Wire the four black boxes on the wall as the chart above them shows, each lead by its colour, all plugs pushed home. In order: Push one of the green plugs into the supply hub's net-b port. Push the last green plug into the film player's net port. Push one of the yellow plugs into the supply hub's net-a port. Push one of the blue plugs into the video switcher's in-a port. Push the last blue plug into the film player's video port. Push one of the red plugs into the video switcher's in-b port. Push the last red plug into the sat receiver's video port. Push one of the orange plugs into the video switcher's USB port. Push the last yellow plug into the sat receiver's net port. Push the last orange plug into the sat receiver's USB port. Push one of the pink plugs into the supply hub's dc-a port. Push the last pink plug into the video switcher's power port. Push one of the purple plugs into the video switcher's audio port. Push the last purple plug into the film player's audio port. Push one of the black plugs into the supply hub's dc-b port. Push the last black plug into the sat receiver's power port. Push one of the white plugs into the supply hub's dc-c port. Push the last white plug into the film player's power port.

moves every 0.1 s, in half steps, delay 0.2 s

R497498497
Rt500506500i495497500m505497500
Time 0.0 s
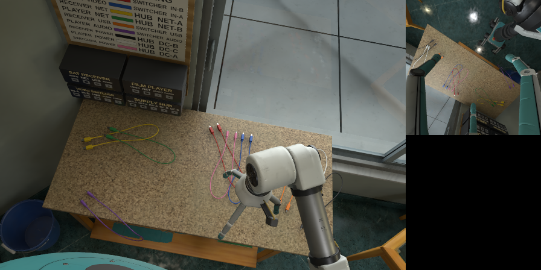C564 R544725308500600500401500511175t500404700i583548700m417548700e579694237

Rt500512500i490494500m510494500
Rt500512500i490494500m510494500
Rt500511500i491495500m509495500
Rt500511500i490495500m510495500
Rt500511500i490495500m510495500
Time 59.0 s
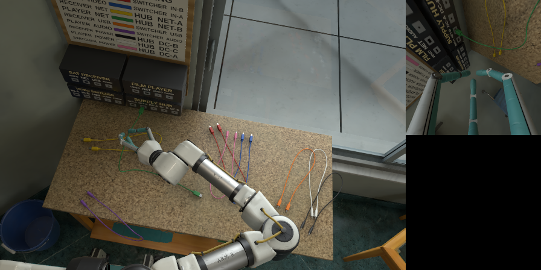C564 R454779384444555562442528423017t500485700i513507700m487507700e566728288

R471426428497484456500
R471430431498484455500e477436549
R474438439501484455500e469432555
R478448453502486453500
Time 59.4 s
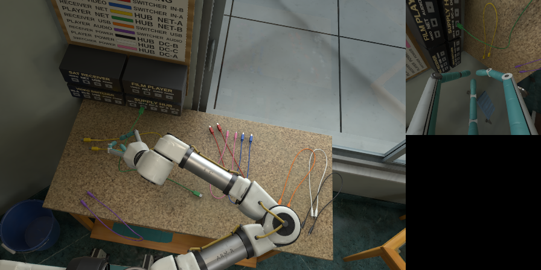C564 R451767371454569556460540417017t500485700i513507700m487507700e565719294

R482474481504488455500
R488502510504488455500
R492528539506490454500
R495544553509490454500
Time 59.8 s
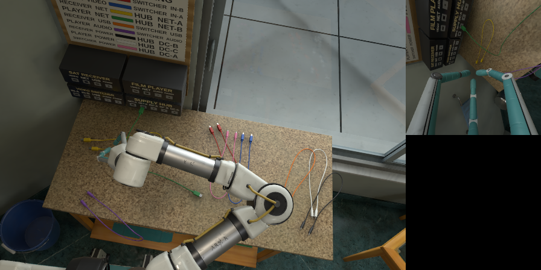C564 R449760364470579554480550416017t500485700i513507700m487507700e557707306

R497550560511490456500
R499552561511492456500e439490564
R499552561513492455500e432490563
R499552561515494454500e429494563
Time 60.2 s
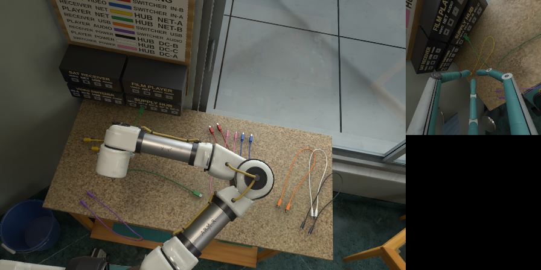C564 R449768374489582557500557418017t500485700i513507700m487507700e546704320

R497554560516494455500e426502560
R498554558516494455500e428506556
R498554558518494457500e423500552
R500554557519496458500e413498551
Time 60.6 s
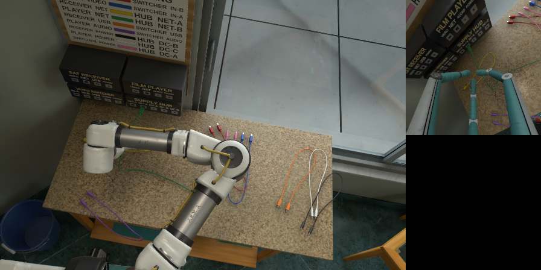C564 R451778385508577564520561423017t500485700i513507700m487507700e533703331

R498554555519498458500
R498554555522498458500
R498554555522498458500
R501554555524498459500
